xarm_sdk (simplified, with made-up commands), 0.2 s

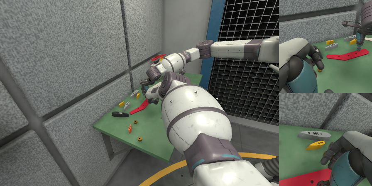R 835 -379 877, 0 0 -100, 58 -81 0, 40, tips 21 28 153, 34 89 154, 9 88 155. L 676 -50 1026, -12 -43 -89, -97 25 0, 35, tips 23 -20 140, 24 -96 141, 8 -55 92. Base. Camera 587 525 1422, 28 -83 -49, -96 -28 -8
right.set_servo_cartesian([834.8, -379.3, 876.6, -179.9, 0.2, 35.6])
right.set_gripper_position(285)
right.move_thumb(21.2, 28.2, 153.4)
right.move_index(34.0, 88.6, 154.4)
right.move_middle(9.0, 88.4, 154.7)
left.set_servo_cartesian([675.6, -49.6, 1025.9, 179.7, -26.6, -104.6])
left.set_gripper_position(247)
left.move_thumb(23.5, -20.2, 139.6)
left.move_index(23.6, -95.6, 141.3)
left.move_middle(8.4, -54.7, 92.5)
base.move(0.0, 0.0, 0.0)

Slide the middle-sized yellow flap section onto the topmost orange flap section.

right.set_servo_cartesian([833.9, -381.4, 869.6, -180.0, 0.1, 35.6])
right.set_gripper_position(286)
right.move_thumb(21.3, 27.2, 153.4)
right.move_middle(9.0, 88.3, 154.7)
left.set_servo_cartesian([675.8, -49.0, 1025.8, 179.7, -26.7, -104.6])
left.move_thumb(23.4, -20.1, 139.6)
left.move_middle(8.1, -54.9, 92.1)
base.move(0.0, -0.1, 0.0)
